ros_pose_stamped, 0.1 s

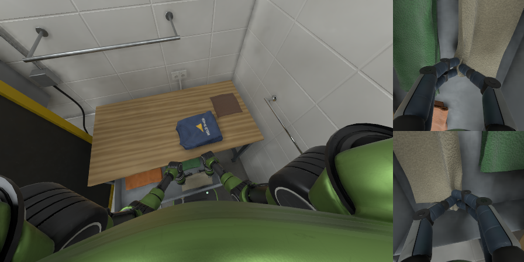R 291 -123 734, 14 2 -99, 98 13 14, 0, tips 0 -11 143, 12 -4 144, -12 2 146. L 265 71 735, 17 -8 -98, -98 -12 -16, 0, tips 0 9 145, 12 -6 148, -12 -8 146. Base. Head -8 62. Camera 95 -9 1806, 46 -6 -88, -14 -99 0
right_pose: {position: {x: 0.2912, y: -0.1229, z: 0.7343}, orientation: {x: 0.656, y: 0.751, z: 0.053, w: 0.046}}
right_gripper: {position: 0.0000}
right_thumb: {thumb_x: 0.0000, thumb_y: -0.0109, thumb_z: 0.1426}
right_index: {index_x: 0.0115, index_y: -0.0042, index_z: 0.1443}
right_middle: {middle_x: -0.0115, middle_y: 0.0021, middle_z: 0.1458}
left_pose: {position: {x: 0.2647, y: 0.0710, z: 0.7351}, orientation: {x: -0.744, y: 0.661, z: -0.090, w: 0.024}}
left_gripper: {position: 0.0000}
left_thumb: {thumb_x: 0.0000, thumb_y: 0.0090, thumb_z: 0.1449}
left_index: {index_x: 0.0115, index_y: -0.0063, index_z: 0.1476}
left_middle: {middle_x: -0.0115, middle_y: -0.0083, middle_z: 0.1456}
base: {forward: 0.0000, left: 0.0000, turn_left: 0.000}
head: {pan: -0.138, tilt: 1.083}

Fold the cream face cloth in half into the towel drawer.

right_pose: {position: {x: 0.3085, y: -0.1206, z: 0.7144}, orientation: {x: 0.656, y: 0.751, z: 0.053, w: 0.047}}
right_thumb: {thumb_x: 0.0000, thumb_y: -0.0014, thumb_z: 0.1380}
right_index: {index_x: 0.0115, index_y: -0.0108, index_z: 0.1395}
right_middle: {middle_x: -0.0115, middle_y: -0.0085, middle_z: 0.1403}
left_pose: {position: {x: 0.2819, y: 0.0739, z: 0.7150}, orientation: {x: -0.744, y: 0.662, z: -0.091, w: 0.026}}
left_thumb: {thumb_x: 0.0000, thumb_y: -0.0070, thumb_z: 0.1368}
left_index: {index_x: 0.0115, index_y: 0.0094, index_z: 0.1396}
left_middle: {middle_x: -0.0115, middle_y: 0.0021, middle_z: 0.1409}
base: {forward: 0.0001, left: -0.0001, turn_left: 0.000}
